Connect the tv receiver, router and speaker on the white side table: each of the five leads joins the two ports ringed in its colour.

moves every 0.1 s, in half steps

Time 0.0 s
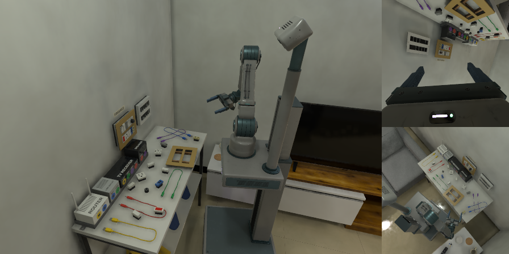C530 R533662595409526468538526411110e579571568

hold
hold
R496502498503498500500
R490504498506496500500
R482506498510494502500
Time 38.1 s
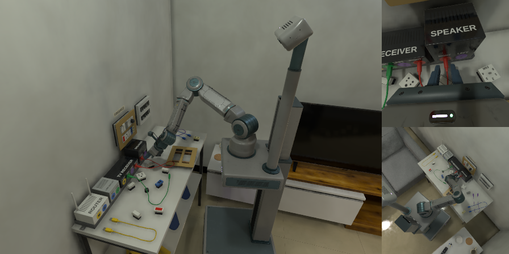C530 R433721537437575523535501594026e507622583

R541494473500536497503
R541502473499540496500
R539502472499540496500
R539502472499538499500
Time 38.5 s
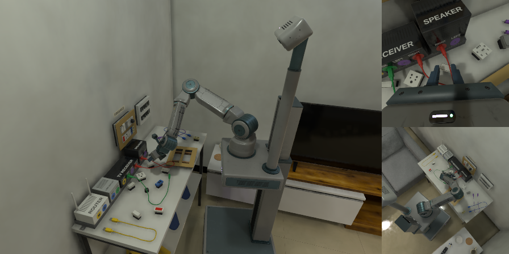C530 R442721531448576539560500580029e500623575

R541502473499538499500
R541504473500538497500
R539502472499538496500
R539502472497538497500
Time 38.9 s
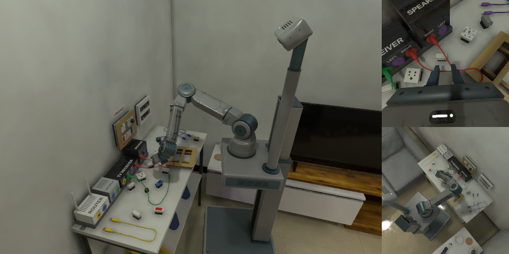C530 R450721526462577551580500560029e494626567

R541502473499538499503e477524472
R541502473499538499500
R539502472499538499500
R542504472499538499500
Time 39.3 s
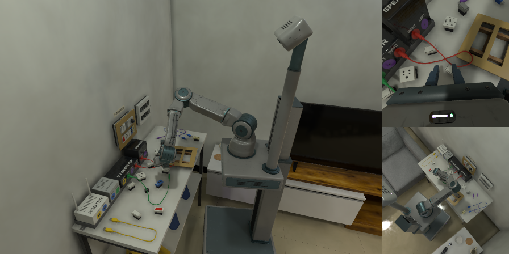C530 R459722520478578558593500536032e489630560

R544508470497538500500
R542514469497538500500
R535516473499530499500e486512470
R523514484499518499500e491498473
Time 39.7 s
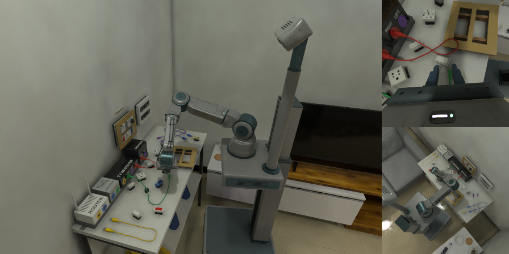C530 R467725514492579561599500512032e486634554

R519518488502508496500e495466453
R523524490503502494500e504400384
R510512490500506500500e529354340
R499494493497510506500e533390379
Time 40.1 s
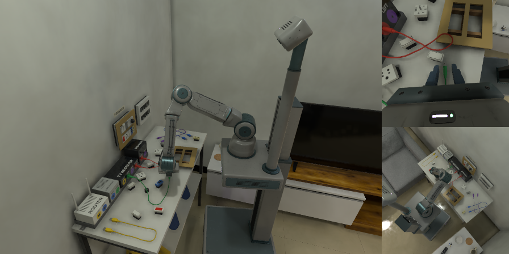C530 R470727512496578562600500508032e487616533

Re519454447
R500502503
R501502499499502499500
hold
